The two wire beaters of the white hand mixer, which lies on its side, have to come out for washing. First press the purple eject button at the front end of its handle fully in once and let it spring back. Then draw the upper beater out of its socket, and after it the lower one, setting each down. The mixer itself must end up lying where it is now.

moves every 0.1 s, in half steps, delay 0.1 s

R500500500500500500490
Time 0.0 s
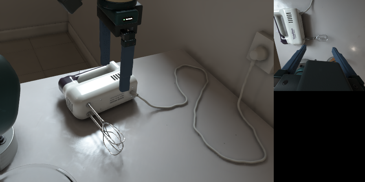C539 R496580361500600500547500412080

R494506508500494500500
R485514521500484500500
R469526542500472500500
R456538560500460500500
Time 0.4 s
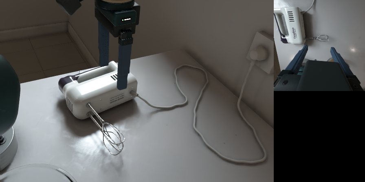C539 R495581363500600500551500414070

R445546574500450500500
R439552584500442500500
R435556589502440501500
R434558591502440501500
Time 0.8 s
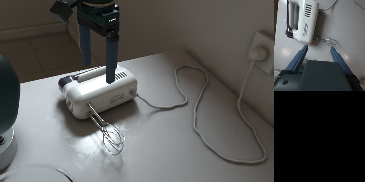C539 R486589376501600499574499432070

R434558591502442501500
R434558591502444501500
R435556589502446501500
R438554586502448501500
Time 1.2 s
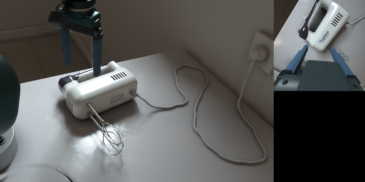C539 R475599391501600499592499461070

R444548578502454501500
R453540565502462501500
R467528543502474501500
R484516523
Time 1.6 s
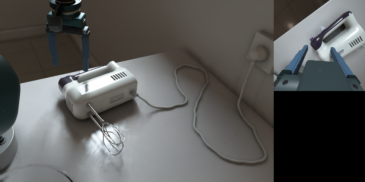C539 R465607404501600499599499486070

hold
hold
hold
R500502500
R500516500
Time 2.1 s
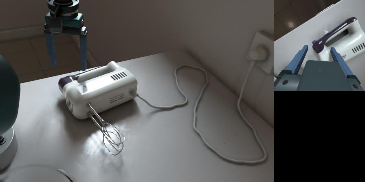C539 R464608405500600500600500490070

R497534500500498500500
R497548500
R498552499
R498550499
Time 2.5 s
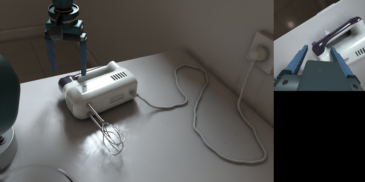C539 R464614405500600500600500491070

R500548500
R500542500
R500536500
R500524500
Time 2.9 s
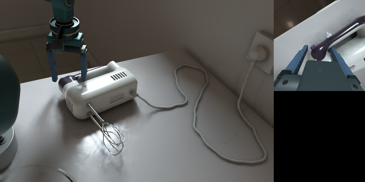C539 R464622405500600500600500491070

hold
hold
hold
R500500500500500500496
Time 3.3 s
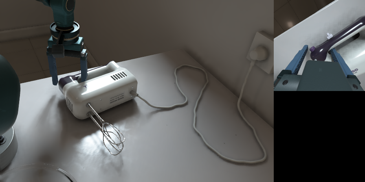C539 R464624405500600500600500491070

hold
hold
hold
R500500500500500500496
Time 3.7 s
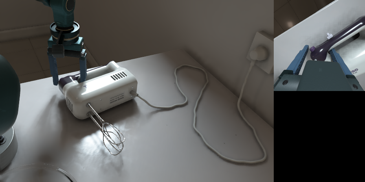C539 R464624405500600500600500491066

hold
R500500500500500500496
hold
R500500500500500500496
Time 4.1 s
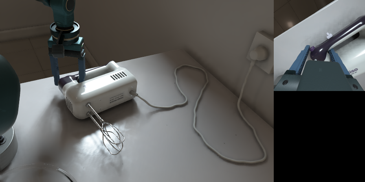C539 R464624405500600500600500491059

hold
R500500500500500500496
hold
hold
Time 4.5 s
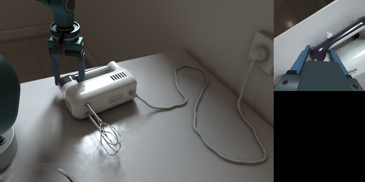C539 R464624405500600500600500491056

hold
R500500500500500500495
hold
R500500500500500500504
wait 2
R498500499500500500515
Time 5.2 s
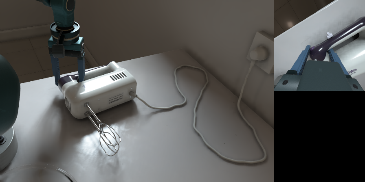C539 R464624405500600500600500491055

hold
hold
hold
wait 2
R502480501
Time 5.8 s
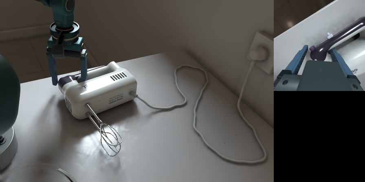C539 R464624405500600500600500491070

R502458501
R502434501
R504422495500496500500
R516420474500480500500
